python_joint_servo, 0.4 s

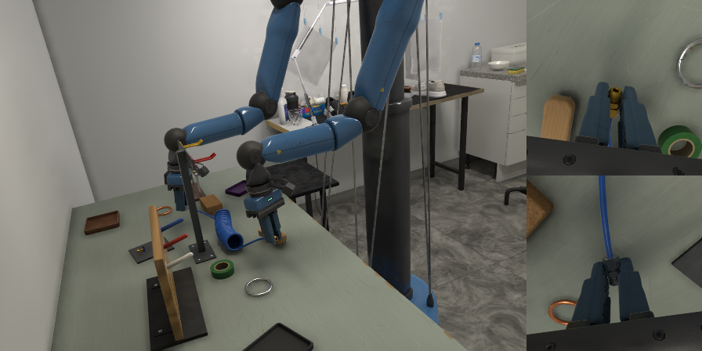R joints 10 17 73 -5 -84 40, 554 -321 72, 9 -10 -99, 76 65 0, 15. L joints -22 19 71 -8 -94 -64, 512 76 73, -1 16 -99, 100 7 0, 15. Torso joints 800. Base. Camera 1110 823 622, -58 -73 -36, -74 66 -13
right.servo_j([0.180, 0.300, 1.276, -0.086, -1.467, 0.691])
right.gripper.move(0.015)
left.servo_j([-0.384, 0.327, 1.239, -0.145, -1.638, -1.118])
left.gripper.move(0.015)
torso.move(0.800)
base.move(0.000, 0.000, 0.000)

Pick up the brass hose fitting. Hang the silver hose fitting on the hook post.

right.servo_j([0.120, 0.169, 1.537, -0.174, -1.467, 0.633])
right.gripper.move(0.000)
left.servo_j([-0.471, 0.344, 1.287, -0.310, -1.722, -1.315])
left.gripper.move(0.001)
